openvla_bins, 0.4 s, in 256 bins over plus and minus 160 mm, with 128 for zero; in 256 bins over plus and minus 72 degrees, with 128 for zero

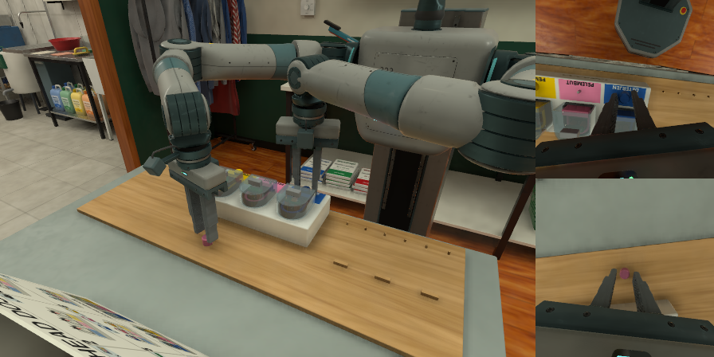R -133 112 672, 3 86 50, -72 -33 61, 34. L 89 23 736, 3 86 51, 97 10 -23, 29. Camera 1327, -3 -86 -50

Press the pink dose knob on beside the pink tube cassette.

128 135 132 128 128 128 23 129 113 119 128 128 128 57
